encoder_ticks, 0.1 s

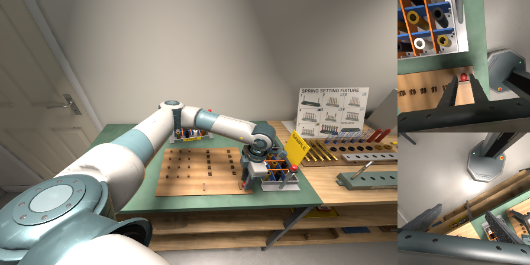R joints 124 56 -95 124 -62 98 -111, 444 -276 329, 0 0 -100, 0 100 0, 128. L joints 77 30 -86 114 -101 92 32, 524 99 40, -1 0 -100, -77 -63 0, 34. Torso joints 725. Base. Head 37 39. Camera 124 50 601, 62 47 -63, 60 -80 0
3456,2682,964,3456,1347,3164,788,128,2925,2395,1067,3342,897,3096,2412,34,725,0,0,2048,2468,2491

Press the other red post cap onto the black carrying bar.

3456,2682,964,3456,1347,3164,788,128,2917,2397,1061,3343,883,3085,2391,34,725,0,0,2048,2468,2491
